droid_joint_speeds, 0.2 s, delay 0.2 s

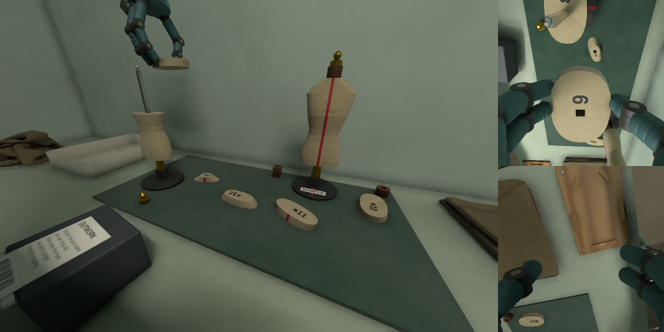R joints 93 105 -65 115 -69 96 39, 359 -398 1091, 0 0 -100, -100 8 0, 72, tips 0 -46 146, 12 44 146, -12 44 146. L joints 116 88 -94 74 -61 97 15, 480 438 1128, -1 -17 -98, 100 7 -2, 50, tips 0 34 145, 12 -32 147, -12 -34 147. Torso joints 470. Base. Head 30 24. Camera 188 46 1056, 79 46 -40, 50 -87 0

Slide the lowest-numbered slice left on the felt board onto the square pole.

[0.02, 0.02, 0.02, -0.01, 0.01, 0.01, -0.01, 0.42, 0.000, 0.000, 0.000, 0.000, 0.000, 0.000, 0.000, 0.000, 0.000, 0.17, 0.19, -0.26, -0.09, 0.00, 0.00, -0.28, 0.72, 0.000, 0.000, 0.000, 0.000, 0.000, 0.000, 0.000, 0.000, 0.000, -0.006, 0.000, 0.000, 0.00, 0.00, 0.00]
